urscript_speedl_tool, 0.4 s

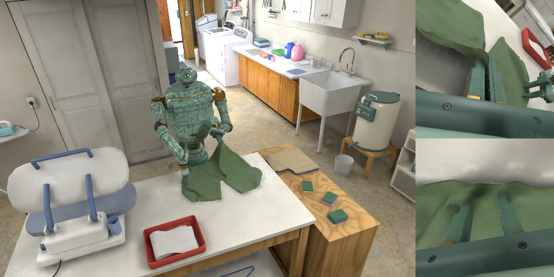R -236 1146 1377, 1 100 -8, -23 8 97, 35. L 10 1010 1635, 21 33 -92, -80 -48 -36, 3. Base. Camera 1162, -4 51 86, 100 8 0

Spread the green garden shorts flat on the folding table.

speedl(in_tool([0.000, 0.000, 0.000, 0.00, 0.00, 0.00]), a=5) # right
rq_move(175) # right
speedl(in_tool([0.000, 0.000, 0.000, 0.00, 0.00, 0.00]), a=5) # left
rq_move(255) # left
set_base([0.012, 0.000, 0.000])
